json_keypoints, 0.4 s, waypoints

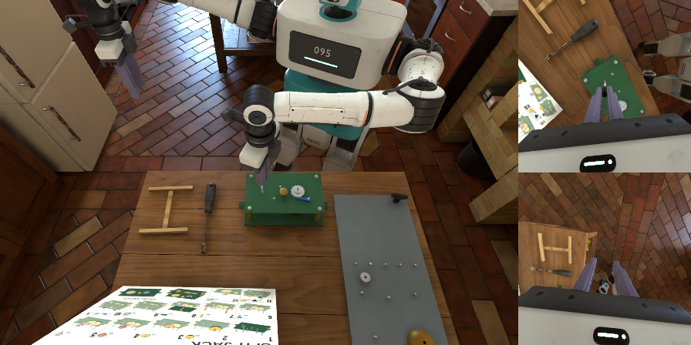R 450 -442 279, 0 0 -100, -88 -48 0, 40. L 491 -3 175, 0 0 -100, -99 -10 0, 12. Base. Camera 844 210 812, -47 -30 -83, -49 87 -3
{"right": {"points": [449.9, -441.8, 399.5, 476.3, -427.5, 279.5, 423.6, -456.0, 279.4]}, "left": {"points": [491.3, -3.7, 294.9, 475.0, -5.0, 175.0, 506.8, -1.6, 174.9]}, "base": [0.0, 0.0, 0.000]}

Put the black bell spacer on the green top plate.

{"right": {"points": [449.9, -441.4, 399.7, 476.3, -427.1, 279.7, 423.6, -455.6, 279.7]}, "left": {"points": [491.4, -6.0, 278.7, 481.3, -7.2, 158.8, 501.1, -5.1, 158.7]}}
